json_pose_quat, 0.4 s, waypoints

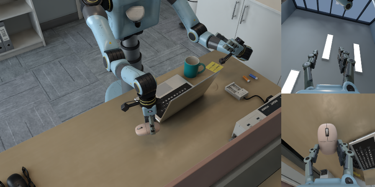R 686 -331 113, 10 5 -99, -89 45 -7, 54. L 578 145 295, -8 -78 63, 98 -16 -8, 62. Camera 1274 -764 1022, -60 39 -70, 56 82 -2
{"right": {"position": [0.686, -0.331, 0.113], "rotation": [0.057, -0.526, 0.848, -0.006], "gripper": 0.054}, "left": {"position": [0.578, 0.145, 0.295], "rotation": [0.570, 0.306, 0.305, -0.699], "gripper": 0.062}}

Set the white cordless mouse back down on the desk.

{"right": {"position": [0.667, -0.327, 0.045], "rotation": [0.003, -0.547, 0.837, -0.001], "gripper": 0.051}}
